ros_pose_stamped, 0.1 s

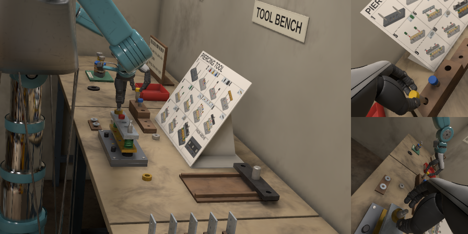R 327 8 965, 0 0 -100, 42 91 0, 36, tips 15 21 124, 24 72 125, 7 73 125. L 525 302 928, 0 0 -100, -91 42 0, 14, tips 15 -30 124, 24 -59 125, 6 -60 125. Base. Camera -370 -1679 1520, 46 83 -31, 89 -44 12
right_pose: {position: {x: 0.3270, y: 0.0082, z: 0.9654}, orientation: {x: 0.214, y: 0.977, z: 0.001, w: 0.002}}
right_gripper: {position: 0.0365}
right_thumb: {thumb_x: 0.0152, thumb_y: 0.0209, thumb_z: 0.1245}
right_index: {index_x: 0.0237, index_y: 0.0722, index_z: 0.1253}
right_middle: {middle_x: 0.0069, middle_y: 0.0726, middle_z: 0.1253}
left_pose: {position: {x: 0.5249, y: 0.3024, z: 0.9285}, orientation: {x: 0.539, y: -0.843, z: 0.000, w: 0.001}}
left_gripper: {position: 0.0143}
left_thumb: {thumb_x: 0.0153, thumb_y: -0.0302, thumb_z: 0.1239}
left_index: {index_x: 0.0240, index_y: -0.0589, index_z: 0.1252}
left_middle: {middle_x: 0.0060, middle_y: -0.0599, middle_z: 0.1252}
base: {forward: 0.0000, left: 0.0000, turn_left: 0.000}

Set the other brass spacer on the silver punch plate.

right_pose: {position: {x: 0.3357, y: -0.0090, z: 0.9874}, orientation: {x: 0.235, y: 0.972, z: 0.001, w: 0.002}}
right_gripper: {position: 0.0417}
right_thumb: {thumb_x: 0.0152, thumb_y: 0.0179, thumb_z: 0.1245}
right_index: {index_x: 0.0237, index_y: 0.0752, index_z: 0.1252}
right_middle: {middle_x: 0.0069, middle_y: 0.0756, middle_z: 0.1253}
left_pose: {position: {x: 0.5187, y: 0.2905, z: 0.9665}, orientation: {x: 0.531, y: -0.847, z: 0.000, w: 0.001}}
left_gripper: {position: 0.0005}
left_thumb: {thumb_x: 0.0153, thumb_y: -0.0421, thumb_z: 0.1209}
left_index: {index_x: 0.0231, index_y: -0.0544, index_z: 0.1238}
left_middle: {middle_x: 0.0058, middle_y: -0.0530, middle_z: 0.1224}
